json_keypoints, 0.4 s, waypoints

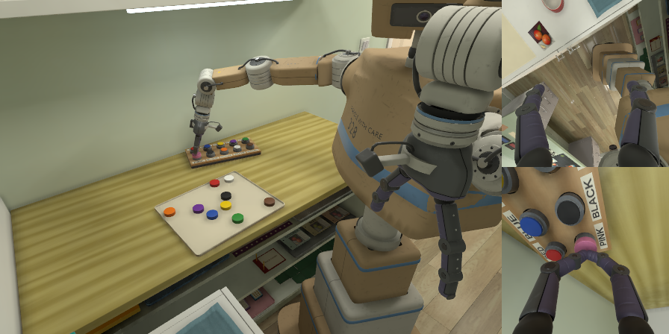R 515 -556 59, 26 -5 -96, 19 98 0, 0, tips 0 -2 144, 0 6 145. L 223 344 369, 0 0 -100, 0 -100 0, 126, tips 0 75 146, 0 -74 147. Base. Camera 465 595 661, -13 -84 -52, -98 17 -3
{"right": {"points": [483.6, -550.2, 175.2, 513.0, -566.0, 59.4, 516.7, -546.4, 59.5], "thumb": [0.0, -2.4, 144.0], "index": [0.0, 6.5, 145.1]}, "left": {"points": [223.4, 344.3, 489.0, 223.3, 270.9, 369.2, 223.2, 417.0, 368.8], "thumb": [0.0, 74.6, 146.0], "index": [0.0, -74.1, 146.5]}, "base": [0.0, 0.0, 0.000]}

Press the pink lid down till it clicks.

{"right": {"points": [483.7, -550.0, 176.3, 512.0, -565.6, 60.2, 515.8, -545.3, 60.3], "thumb": [0.0, -7.4, 140.4], "index": [0.0, 1.0, 137.5]}, "left": {"points": [226.3, 341.8, 489.4, 226.0, 268.7, 369.4, 225.9, 414.8, 369.3]}, "base": [0.1, 0.0, 0.000]}
